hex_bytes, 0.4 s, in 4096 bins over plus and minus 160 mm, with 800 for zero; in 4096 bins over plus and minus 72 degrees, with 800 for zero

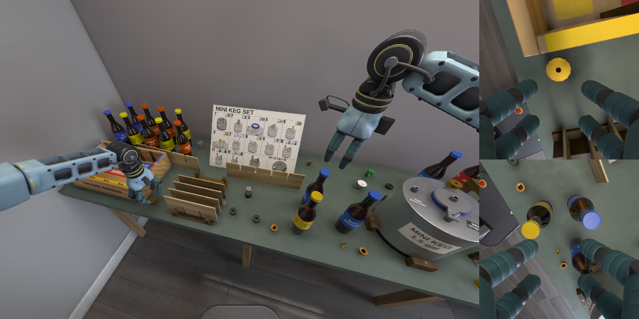R 253 298 312, 0 100 0, 65 0 76, 35, tips 18 -26 131, 19 26 131, -19 26 131, -19 -26 131. L -355 575 376, 0 100 0, 46 0 89, 37, tips 18 27 131, 19 -26 131, -19 -26 131, -19 27 131. Base. Head 0 45. Camera 1369, 0 71 70, 100 0 0

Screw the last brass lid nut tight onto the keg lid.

7FC802800800800800B098008008008008008008008008008008008008117DE9B3806800896AB2800800800800800800800800800800800800800800800800800
